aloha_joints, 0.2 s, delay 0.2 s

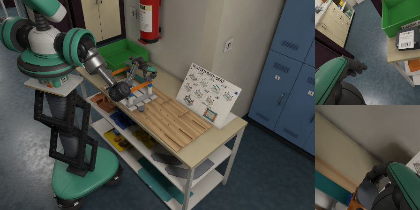R joints -9 40 2 107 15 -64 42, 438 -416 176, 3 -2 -100, 88 -47 4, 46, tips 15 16 124, 24 78 126, 6 78 125, -10 41 65, -21 39 59. L joints 28 121 -54 138 58 -27 54, 329 378 331, 0 0 -100, -100 -1 0, 96, tips 15 12 123, 21 -106 124, 4 -106 125, -13 -107 122, -28 -104 102. Torso joints 420. Base. Camera -978 -984 1220, 72 26 -65, 35 -94 2
[0.497, 2.110, -0.940, 2.405, 1.020, -0.463, 0.942, 1.00, 0.015, 0.012, 0.123, 0.021, -0.106, 0.124, 0.004, -0.106, 0.125, -0.013, -0.107, 0.122, -0.028, -0.104, 0.102, -0.154, 0.703, 0.034, 1.863, 0.261, -1.124, 0.729, 0.48, 0.015, 0.016, 0.124, 0.024, 0.078, 0.126, 0.006, 0.078, 0.125, -0.010, 0.041, 0.065, -0.021, 0.039, 0.059, 0.420, 0.000, 0.000, 0.000]

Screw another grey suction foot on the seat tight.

[0.498, 2.110, -0.940, 2.406, 1.019, -0.464, 0.944, 1.00, 0.015, 0.012, 0.123, 0.021, -0.106, 0.124, 0.004, -0.106, 0.125, -0.013, -0.107, 0.122, -0.028, -0.104, 0.102, -0.180, 0.913, 0.023, 1.767, 0.782, -0.891, 0.197, 0.49, 0.015, 0.016, 0.124, 0.024, 0.078, 0.126, 0.006, 0.077, 0.125, -0.010, 0.041, 0.066, -0.021, 0.039, 0.059, 0.420, 0.000, 0.000, 0.000]
